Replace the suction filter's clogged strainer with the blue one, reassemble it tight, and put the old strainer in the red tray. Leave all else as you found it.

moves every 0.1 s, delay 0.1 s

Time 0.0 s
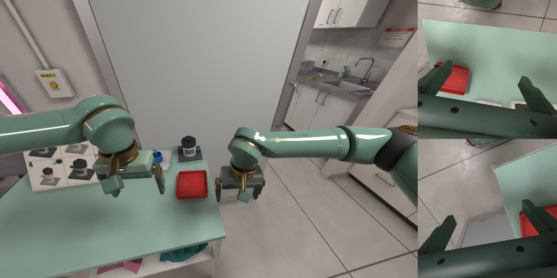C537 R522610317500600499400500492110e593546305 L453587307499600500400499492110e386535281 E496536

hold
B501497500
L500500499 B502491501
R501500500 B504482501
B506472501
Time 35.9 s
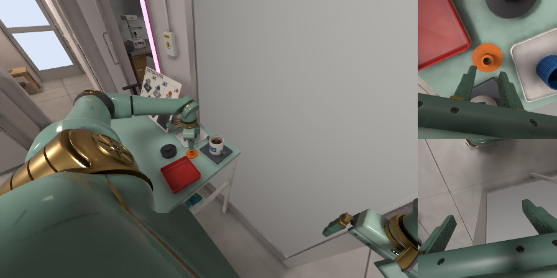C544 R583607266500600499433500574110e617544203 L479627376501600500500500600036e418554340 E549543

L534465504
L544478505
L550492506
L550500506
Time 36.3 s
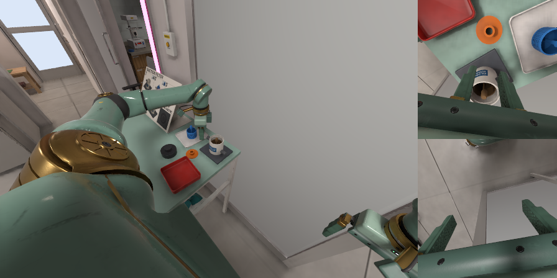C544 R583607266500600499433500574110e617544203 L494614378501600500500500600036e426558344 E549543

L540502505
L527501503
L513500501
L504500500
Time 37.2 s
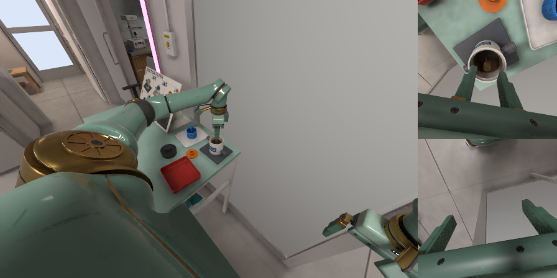C544 R583607266500600499433500574110e617544203 L509616380500600500500500600030e443565348 E549543

L499521500
L500513500
hold
hold
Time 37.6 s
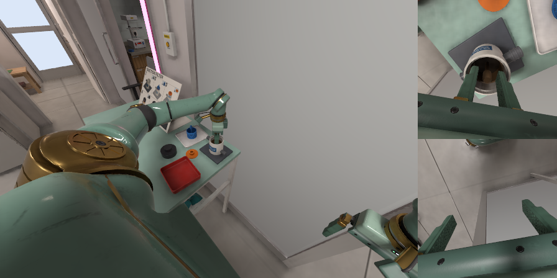C544 R583607266500600499433500574110e617544202 L509624380500600500500500600030e444568347 E549543

hold
L499499499500500500470
hold
hold
hold
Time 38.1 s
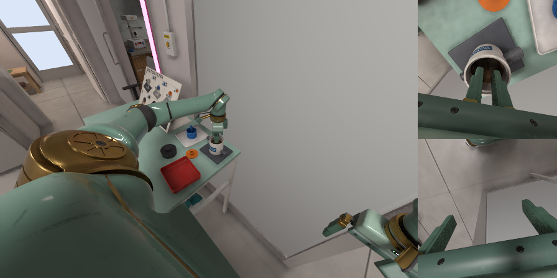C544 R583607266500600499433500574110e617544202 L509624380500600500500500600013e444568347 E549543

L500495500
L500488500
L500476500
L501464500
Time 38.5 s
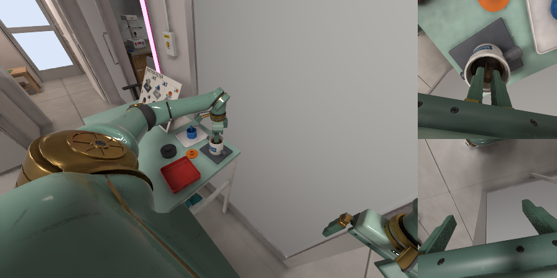C544 R583607266500600499433500574110e617544202 L509622380500600500500500600013e444567347 E549543

L500458500
L500458499
L495466492
L485477480
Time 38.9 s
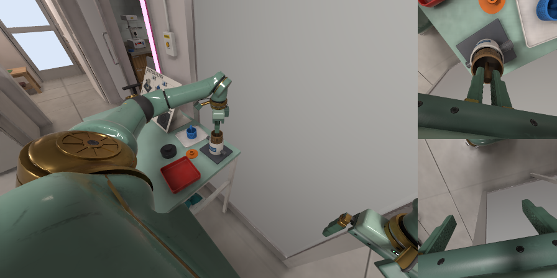C544 R583607266500600499433500574110e617544203 L509606380501600500500500600013e443560349 E549543

L477490469
L472501462
L472514463
L476526468
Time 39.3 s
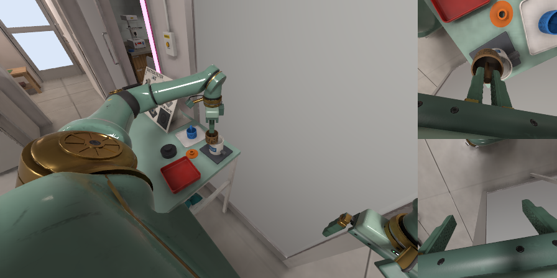C544 R583607266500600499433500574110e617544203 L501601369500600501500499600013e432556347 E549543

L482537476
L488545485
L493545492
L497539496
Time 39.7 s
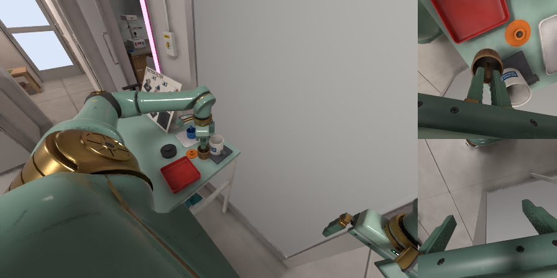C544 R583607266500600499433500574110e617544203 L493615358500600500500500600013e422556342 E549543

L499529499
L499520500
L500511500
hold
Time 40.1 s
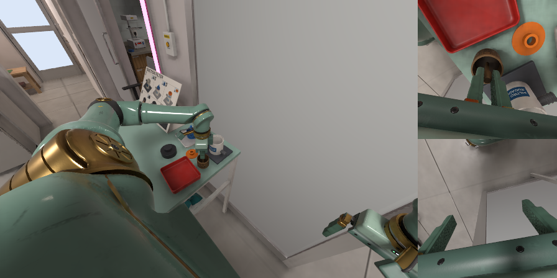C544 R583607266500600499433500574110e617544202 L492629357500600499500501600013e423561341 E549543

L500500499
hold
hold
L499500500500500500524
hold
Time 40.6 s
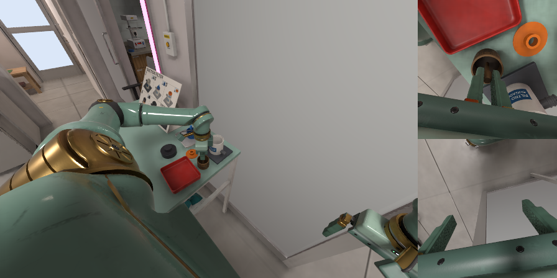C544 R583607266500600499433500574110e617544203 L492630357500600500500500600013e423561341 E549543

hold
hold
L500495500
L501488500
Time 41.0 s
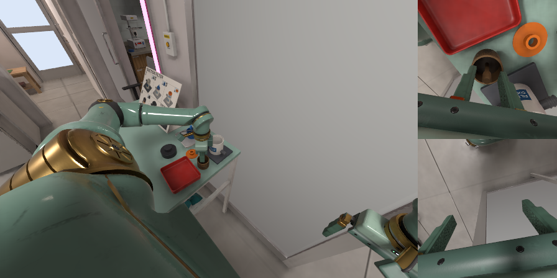C544 R583607266500600499433500574110e617544203 L492630357500600499500501600037e423561341 E549543

L500479500
L500472501
L496472512
L490481530
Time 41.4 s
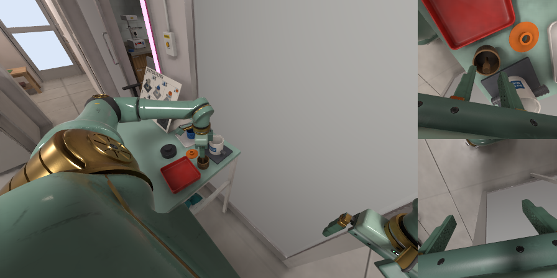C544 R583607266500600499433500574110e617544203 L492621358500600500500500600037e422558342 E549543

L485490544
L483496549
L482499549
L483499549
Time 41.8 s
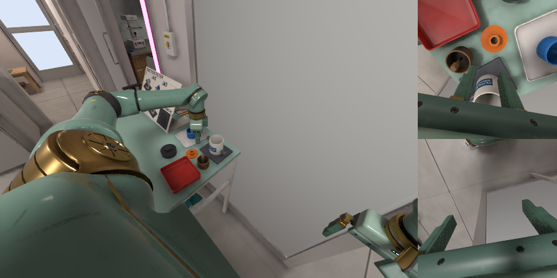C544 R583607266500600499433500574110e617544202 L486617376500600499500501600037e422555342 E549543

L483500549
L482500550
L483501547
L485501543
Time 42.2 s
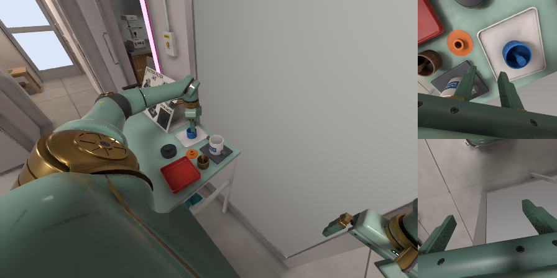C544 R583607266500600499433500574110e617544202 L479617397501600498500502600037e427558345 E549543

L488501534
L491501524
L495501514
L498501506501500501500
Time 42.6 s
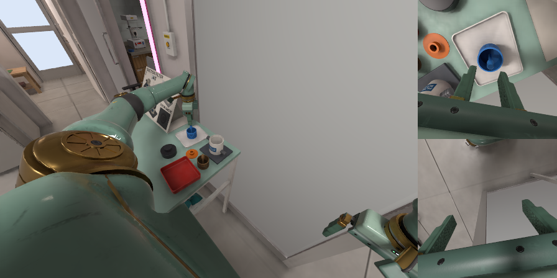C544 R583607266500600499433500574110e617544202 L475617410501600499500501600037e436559348 E549543

hold
hold
hold
L500505500500500500494
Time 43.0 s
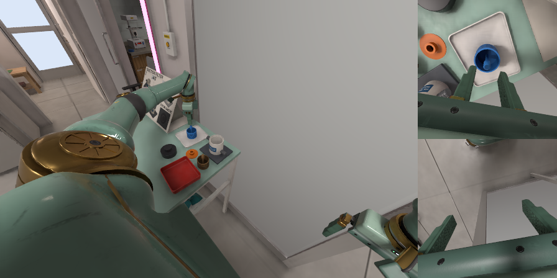C544 R583607266500600499433500574110e617544203 L475617411500600499500501600037e438559348 E549543

L501512499
L501520499
L501523499
L500521499501500500500
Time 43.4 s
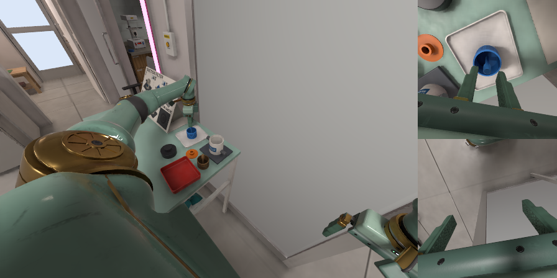C544 R583607266500600499433500574110e617544203 L475624410500600499500501600031e439561348 E549543

L499515500
L500507500
hold
hold
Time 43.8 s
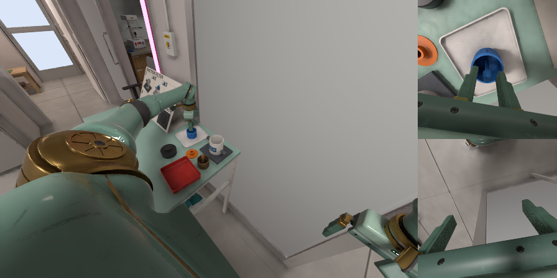C544 R583607266500600499433500574110e617544202 L475629411501600500500500600031e440564347 E549543

hold
L499500499500500500469
hold
hold
L500499500
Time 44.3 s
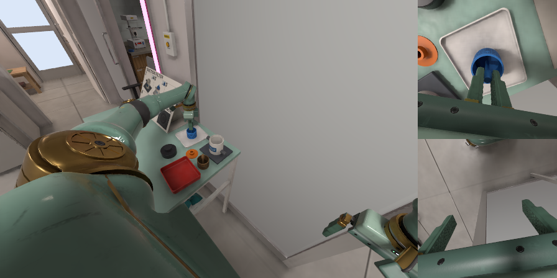C544 R583607266500600499433500574110e617544202 L475629410500600500500500600013e440564347 E549543

L500497500
L500490500
L501481499
L505468496
L510459491
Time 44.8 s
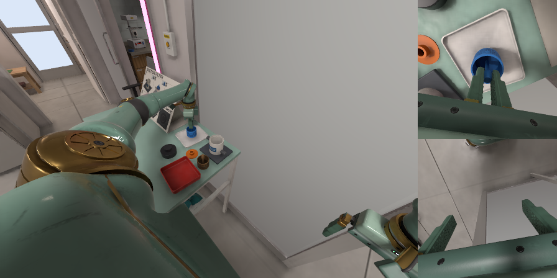C544 R583607266500600499433500574110e617544202 L475625410500600500500500600013e439563347 E549543

L519458482
L529463474
L536473468
L540481464
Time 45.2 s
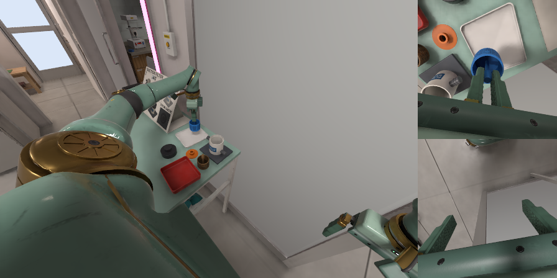C544 R583607266500600499433500574110e617544203 L483609404500600501500499600013e435557348 E549543

L542487462
L543490462499500499500
L541494464
L536499467
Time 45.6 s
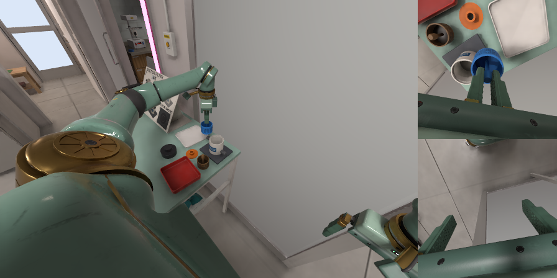C544 R583607266500600499433500574110e617544203 L499603389500600501500499600013e439557349 E549543

L523506479
L509511491
L501508498
hold
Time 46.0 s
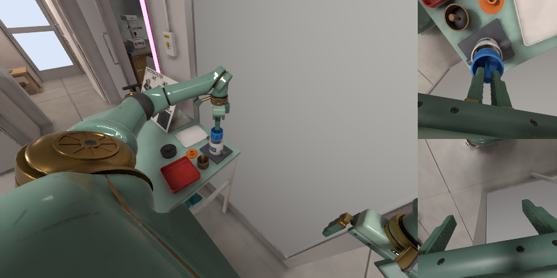C544 R583607266500600499433500574110e616544203 L509605380500600500500500600013e443560350 E549543

L500500499
hold
hold
L499503500
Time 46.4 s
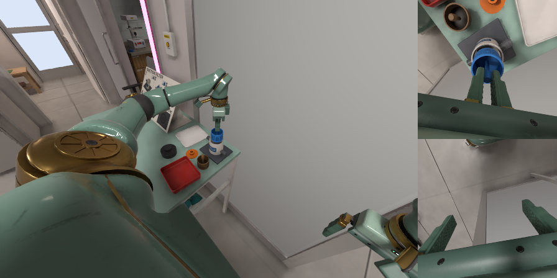C544 R583607266500600499433500574110e617544203 L509605380500600500500500600013e443560349 E549543

L499507500
L499510500
L499511500
L499515499
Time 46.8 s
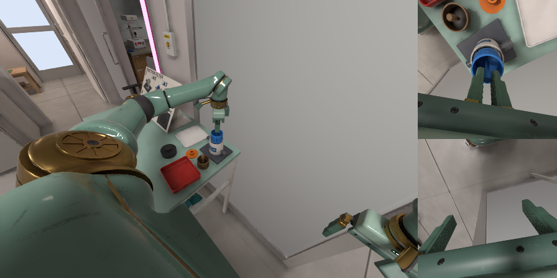C544 R583607266500600499433500574110e617544202 L509608380500600500500500600013e443562349 E549543

L500519499
L500526499
L499529500
L499525500
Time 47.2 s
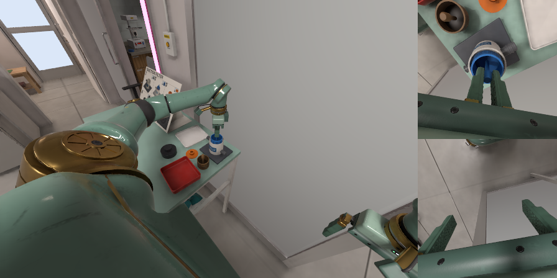C544 R583607266500600499433500574110e617544202 L509616380500600500500500600013e443565348 E549543

L499517499
L500508499
hold
hold
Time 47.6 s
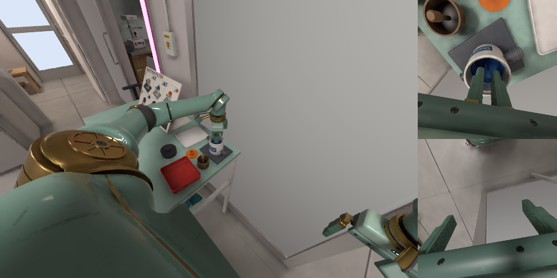C544 R583607266500600499433500574110e617544202 L509624380501600500500500600013e444569347 E549543

L500500500500500500519
hold
hold
hold
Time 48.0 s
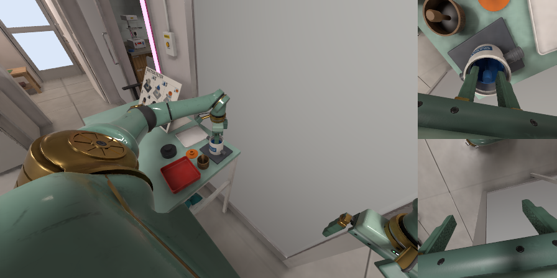C544 R583607266500600499433500574110e617544202 L509624380501600500500500600032e444569347 E549543

L499495500
L499488500
L499480499
L499474499
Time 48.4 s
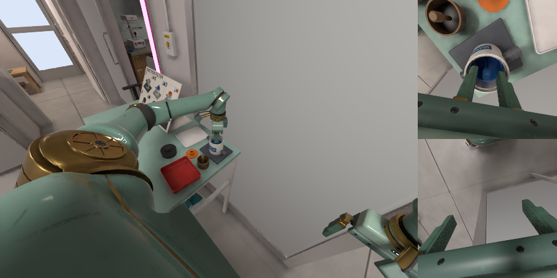C544 R583607266500600499433500574110e617544202 L509621380501600500500500600032e443568347 E549543

L487477498
L466485496
L450496493
L447503493
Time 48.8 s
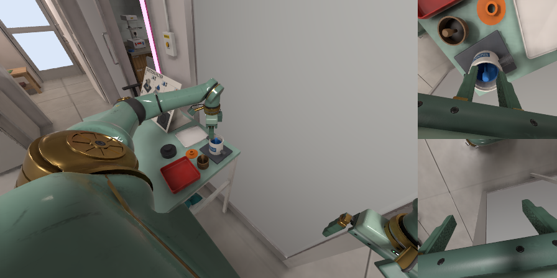C544 R583607266500600499433500574110e616544202 L499614379500600500500500600032e436563347 E549543

L452513493
L461523494
L471531496
L481536498500500500500
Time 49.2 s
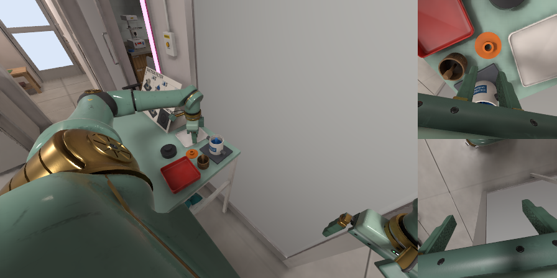C544 R583607266500600499433500574110e617544203 L482621376500600500500500600032e420554341 E549543

L489534498
L495526498
L498515499
hold
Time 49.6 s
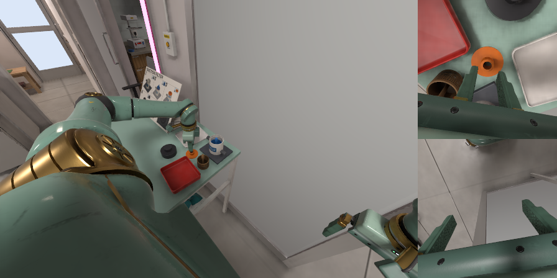C544 R583607266500600499433500574110e617544202 L478634375501600499500501600032e418556340 E549543

hold
hold
hold
L500505500500500500507
L500511499
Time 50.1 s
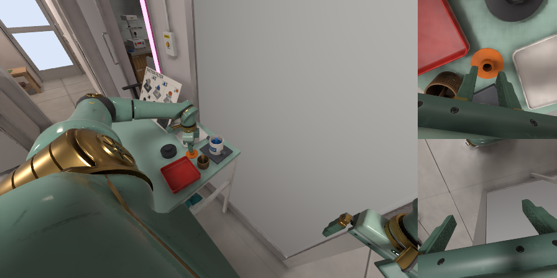C544 R583607266500600499433500574110e617544203 L477635375501600500500500600032e418556340 E549543

L500515499
L499515500
L499514500
L500511499
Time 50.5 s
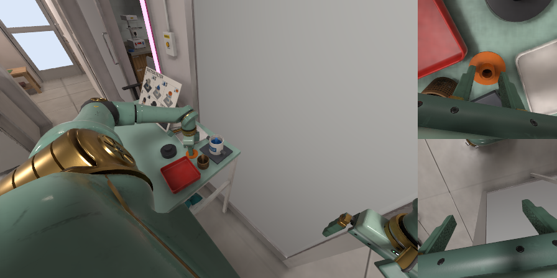C544 R583607266500600499433500574110e617544202 L477641375501600499500501600039e419560340 E549543

L500506499
hold
L500500500
hold
L500500500500500500461
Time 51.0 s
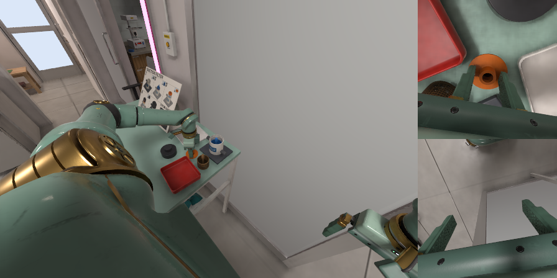C544 R583607266500600499433500574110e617544203 L477643375501600500500500600039e420562339 E549543

hold
hold
hold
L500498499
L500491500
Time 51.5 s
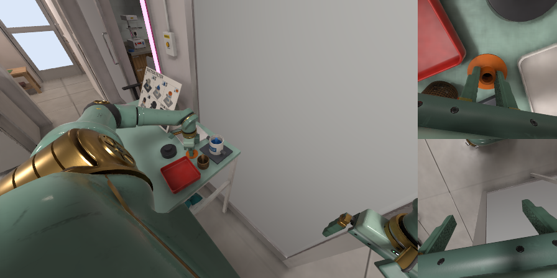C544 R583607266500600499433500574110e617544203 L478643375501600499500501600024e420562339 E549543

L500482500
L501469500
L504459500
L508453501500500500500
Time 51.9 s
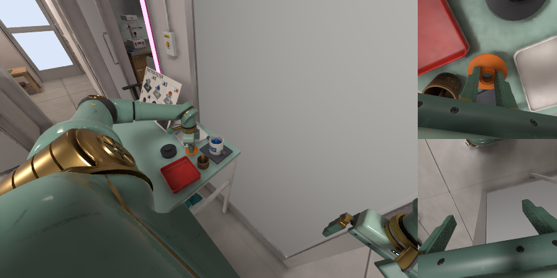C544 R583607266500600499433500574110e617544202 L478634375501600500500500600024e419558340 E549543

L514452502500500499500
L523458503500500498500
L531468504499500498500
L539482505499500498500
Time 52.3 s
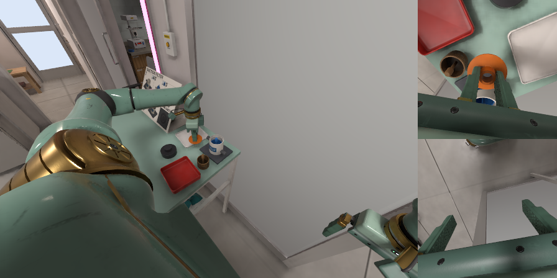C544 R583607266500600499433500574110e617544203 L485616376502600500500500600024e419553341 E549543

L545493506500500497500
L548501506
L545505506500500498500
L529510504501500497500
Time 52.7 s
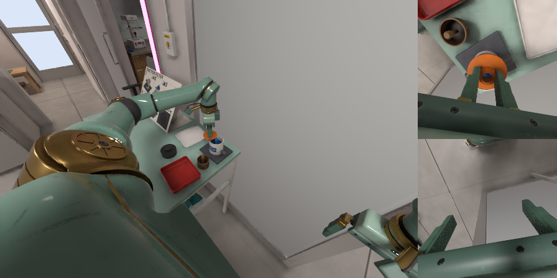C544 R583607266500600499433500574110e617544203 L503613379505600499500501600024e433562346 E549543

L512512501501500497500
L502508500
hold
hold
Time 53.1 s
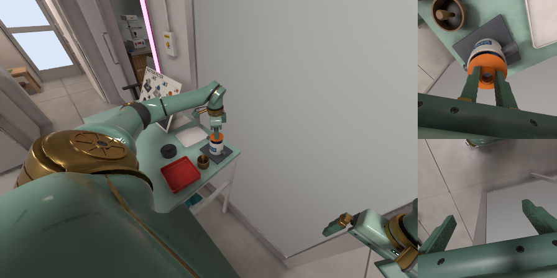C544 R583607266500600499433500574110e617544203 L509616380508600500500500600024e440566347 E549543

L500500499
L499500499
L499502499
L499504499
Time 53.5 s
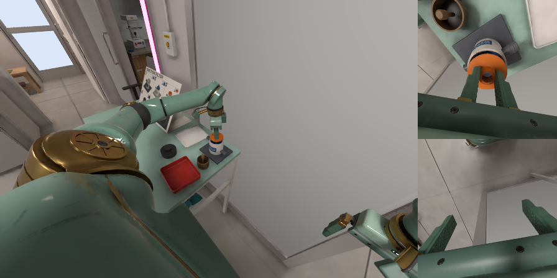C544 R583607266500600499433500574110e617544202 L509617380508600500500500600024e440566347 E549543

L500505499
L500505500
L500505500
L500505499
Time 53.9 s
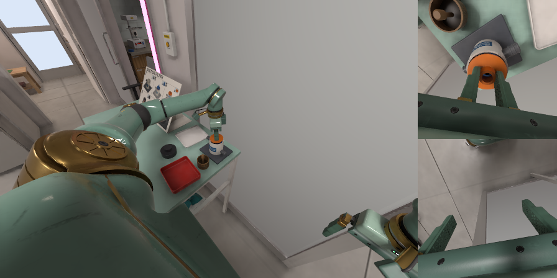C544 R583607266500600499433500574110e617544202 L509619380508600500500500600024e440567346 E549543

L500504499
L499503500
L499502500
L499502500500500501500
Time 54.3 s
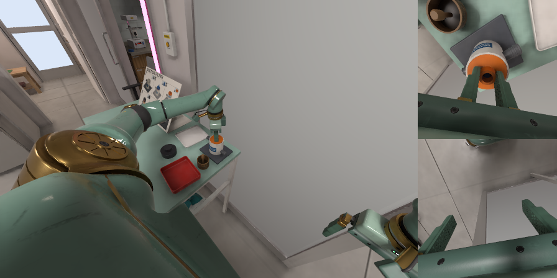C544 R583607266500600499433500574110e617544203 L509621380508600500500500600024e440568346 E549543

L500503499500500505500
L500503499500500507500
L500501500500500505500
L500500500500500502500
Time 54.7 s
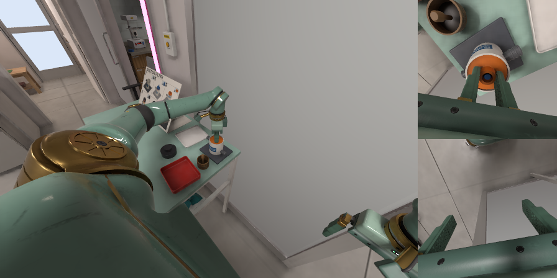C544 R583607266500600499433500574110e617544203 L509622380501600500500500600024e442568347 E549543

hold
hold
L500500500500500500515
L500500500500500500514
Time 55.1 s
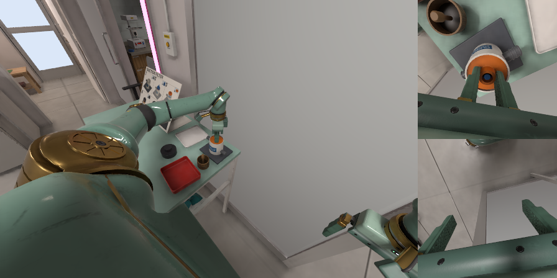C544 R583607266500600499433500574110e617544203 L509622380501600500500500600026e444568347 E549543

hold
hold
L499494499
L499485499
L493479500
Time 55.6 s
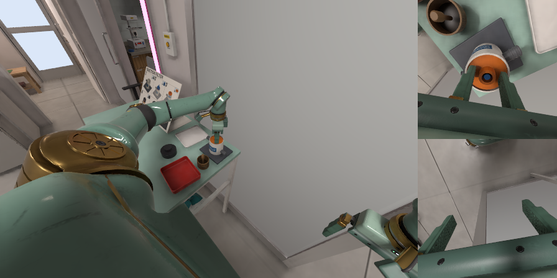C544 R583607266500600499433500574110e617544202 L509621380501600500500500600038e443568347 E549543

L481479499
L465484499
L451493498
L443499498
